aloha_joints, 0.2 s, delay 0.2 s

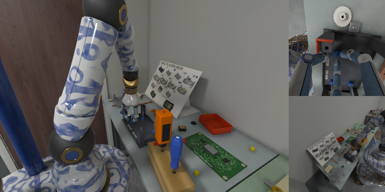R joints 15 18 52 125 -18 45 82, 359 186 36, -1 2 -100, 83 -56 -2, 21, tips 0 -19 147, 15 9 146, -15 10 146. Torso joints 466. Base. Camera 36 -347 437, 56 73 -40, 79 -61 0
[0.264, 0.310, 0.905, 2.185, -0.312, 0.783, 1.438, 0.14, 0.000, -0.019, 0.147, 0.015, 0.009, 0.146, -0.015, 0.010, 0.146, 0.466, 0.000, 0.000, 0.000]

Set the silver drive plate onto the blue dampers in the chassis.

[0.202, 0.276, 0.949, 1.984, -0.237, 1.004, 1.453, 0.17, 0.000, -0.020, 0.147, 0.016, 0.010, 0.147, -0.017, 0.010, 0.146, 0.466, 0.000, 0.000, 0.000]
